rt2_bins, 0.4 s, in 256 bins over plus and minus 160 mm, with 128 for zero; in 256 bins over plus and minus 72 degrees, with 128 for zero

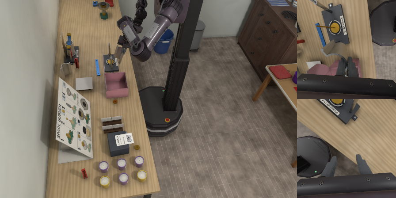R 283 -176 930, 36 8 -93, 75 -62 24, 50. L 344 104 996, 24 -5 -97, -95 18 -25, 5. Base. Camera 337 1440 2105, -10 -63 -77, -99 6 9

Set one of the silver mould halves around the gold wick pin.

0 128 128 128 128 128 128 138 153 78 106 140 146 106 254 128 128 128
